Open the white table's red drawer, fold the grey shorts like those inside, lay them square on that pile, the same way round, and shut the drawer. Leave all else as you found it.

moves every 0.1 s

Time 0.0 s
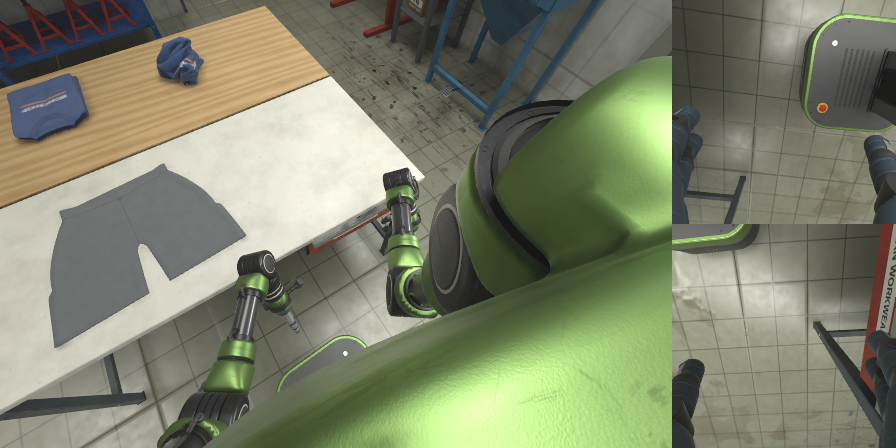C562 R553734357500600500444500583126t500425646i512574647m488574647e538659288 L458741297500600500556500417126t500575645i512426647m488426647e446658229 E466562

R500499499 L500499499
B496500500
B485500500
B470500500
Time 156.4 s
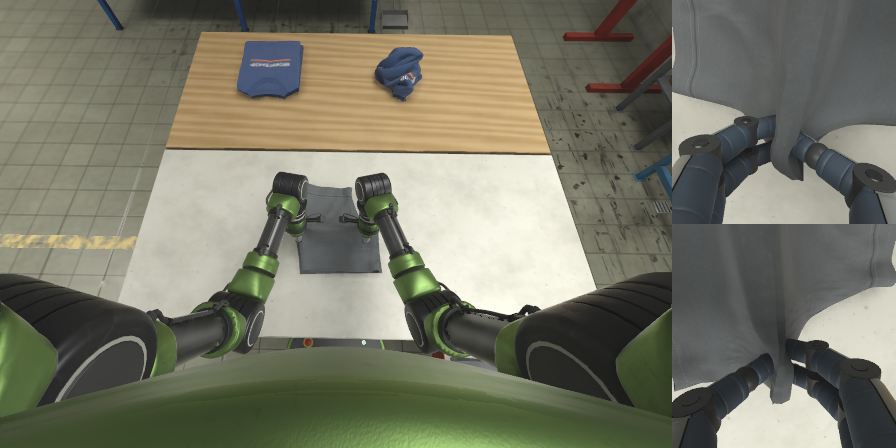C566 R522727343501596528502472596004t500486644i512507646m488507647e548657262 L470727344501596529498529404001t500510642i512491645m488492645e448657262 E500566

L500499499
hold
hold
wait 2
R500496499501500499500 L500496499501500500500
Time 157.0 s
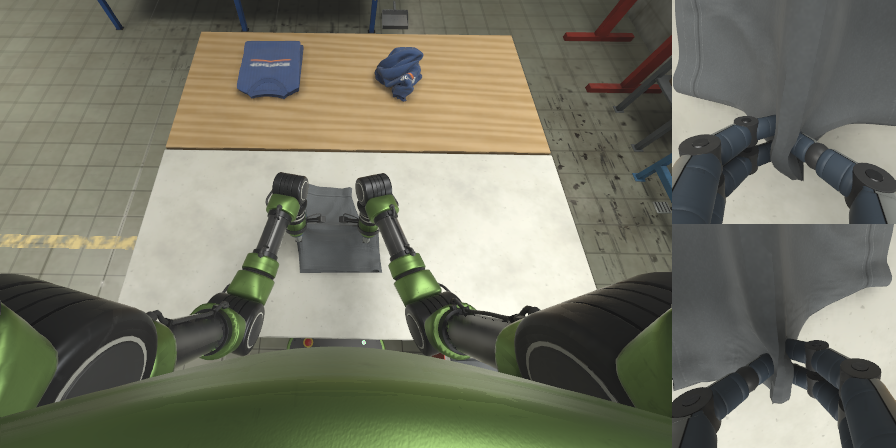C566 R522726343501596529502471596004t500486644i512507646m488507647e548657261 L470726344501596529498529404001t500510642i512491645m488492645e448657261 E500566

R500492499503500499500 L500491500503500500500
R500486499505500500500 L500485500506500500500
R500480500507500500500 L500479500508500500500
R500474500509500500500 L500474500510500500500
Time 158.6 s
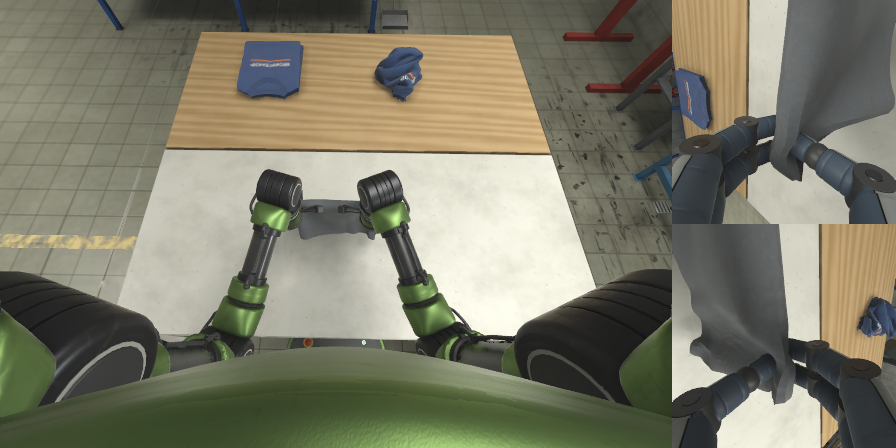C566 R521690347502576565501435576003t500487644i512507646m488508647e552659247 L470690347502576565498565424001t500509642i512491645m488491645e443659245 E500566

R500472501508500500500 L500472501508500500500
R500477501507500500500 L500478501507500500500
R500482500 L500483500505500500500
R500489500503500500500 L500489500
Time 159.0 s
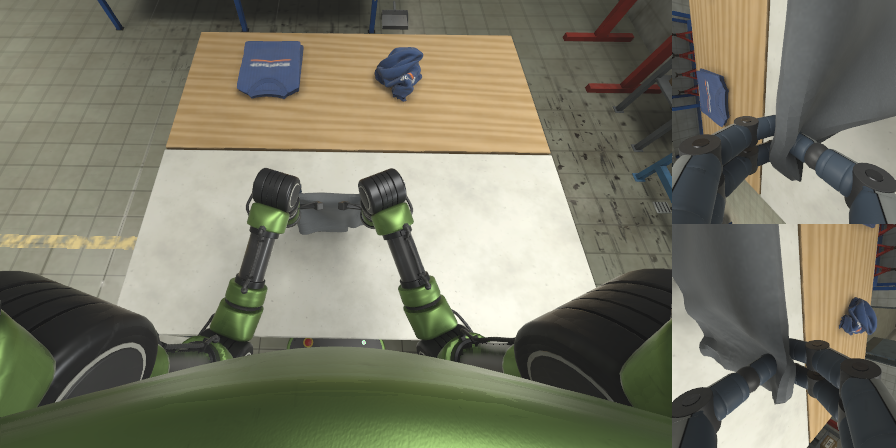C566 R521683347502571570501430571003t500487643i512507647m488508647e553659246 L470683348502571570498570429001t500509642i512491645m488491645e443659244 E500566

Rt500528484
hold
hold
hold
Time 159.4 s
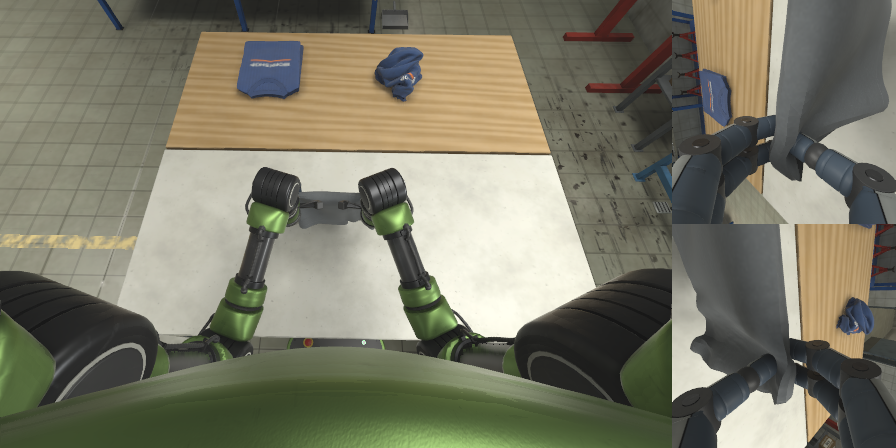C566 R521682347502571571501429571003t500487643i512507647m488508647e553659245 L470682348502571571498571429001t500509642i512491645m488491645e443659244 E500566

hold
hold
hold
hold
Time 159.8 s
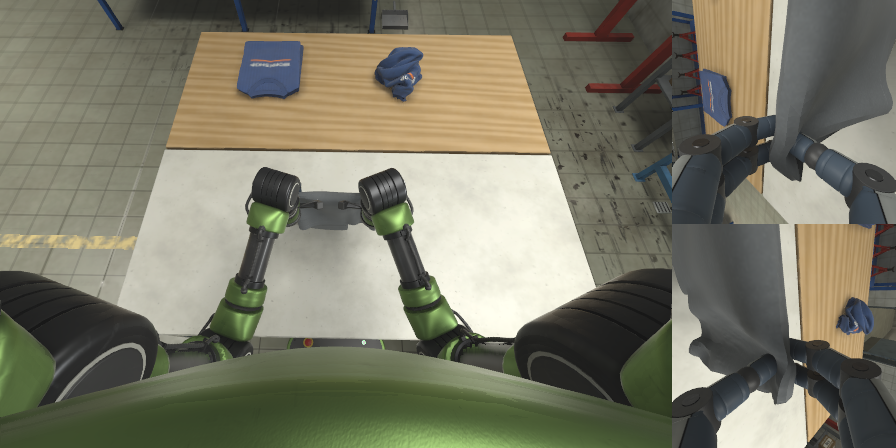C566 R521682347502571571501429571003t500487643i512507647m488508647e553659246 L470682348502571571498571429001t500509642i512491645m488491645e443659244 E500566

hold
B498499500
B493498500
B485495500
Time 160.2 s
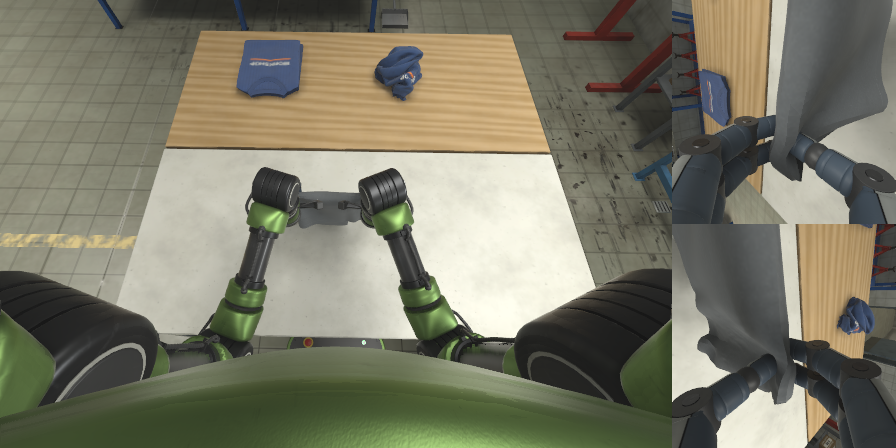C566 R521682347502571571501429571003t500487643i512507647m488508647e553659245 L470682348502571571498571429001t500509642i512491645m488491645e443659243 E500566

L501498496501500500500 B477492500
B470489500
B463486500
B456484500
